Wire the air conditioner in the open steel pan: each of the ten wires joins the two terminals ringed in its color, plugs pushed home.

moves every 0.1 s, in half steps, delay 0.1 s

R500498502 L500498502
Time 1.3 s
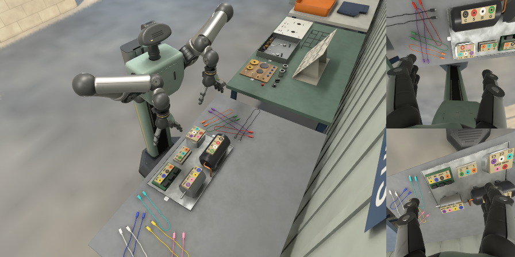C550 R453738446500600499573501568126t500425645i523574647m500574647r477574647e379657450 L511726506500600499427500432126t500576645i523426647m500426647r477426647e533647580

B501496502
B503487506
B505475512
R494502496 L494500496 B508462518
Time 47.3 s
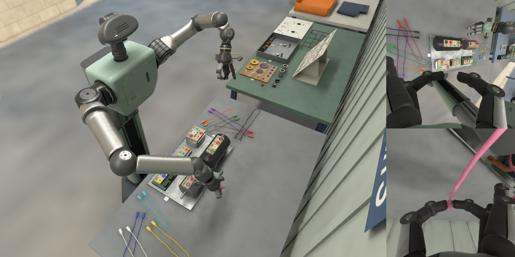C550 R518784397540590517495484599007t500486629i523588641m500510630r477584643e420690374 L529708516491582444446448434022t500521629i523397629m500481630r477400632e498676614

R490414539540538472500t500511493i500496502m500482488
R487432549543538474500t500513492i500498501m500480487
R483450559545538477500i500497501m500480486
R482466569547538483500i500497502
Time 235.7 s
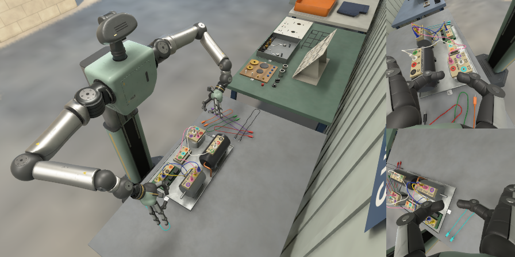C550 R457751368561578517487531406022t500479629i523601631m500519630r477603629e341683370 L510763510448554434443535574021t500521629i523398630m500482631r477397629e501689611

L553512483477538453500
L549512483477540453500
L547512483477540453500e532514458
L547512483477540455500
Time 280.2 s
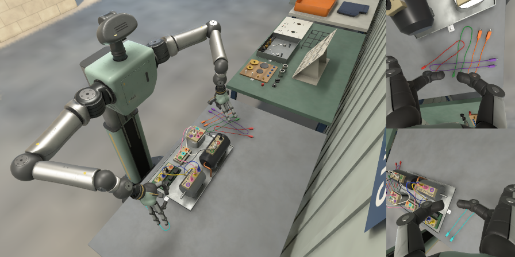C550 R457751368561578518487531406022t500479629i523601631m500519630r477603629e340682370 L537770521518598500449510586021t500520629i523399631m500482631r477397629e519676589

L573574582520500467500
L568576576520502469500
L562578571518502473500
L551578559513502477500
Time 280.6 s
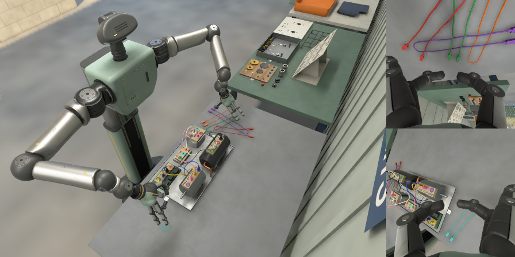C550 R457751368560578517487531406022t500479629i523601631m500519630r477603629e340682370 L552786537538592513451508587021t500520629i523399631m500482631r477397629e518682590

L541572548509500481500
L530558536507500488500
L520542527506502492500
L511522513
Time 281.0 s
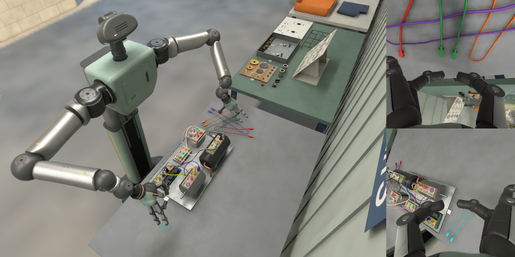C550 R457751368560578517487531406022t500479629i523601631m500519630r477603629e340682370 L559799545546587518452507587021t500520629i523399631m500482631r477397629e518688590

hold
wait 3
L498500502
L496500500
hold
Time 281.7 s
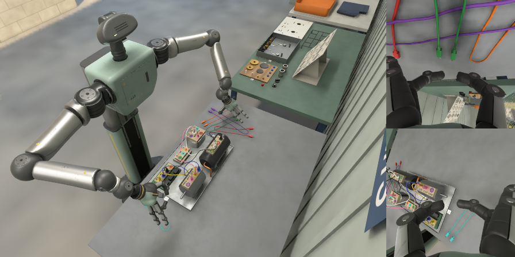C550 R457751368561578518487531406022t500479629i523601631m500519630r477603629e340682370 L560800546547586518452508587021t500520629i523399631m500482631r477397629e518688590

hold
hold
L498508500
L498518500500504500500
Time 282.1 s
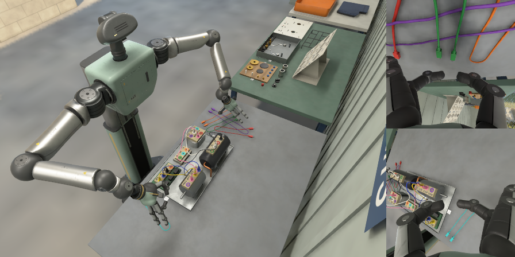C550 R457751368561578518487531406022t500479629i523601631m500519630r477603629e340682370 L560800545547586518452508587021t500520629i523399631m500482631r477397629e518688590

L498528500
L496532498498504500500e500520494
L496532498e496526500
L498528502
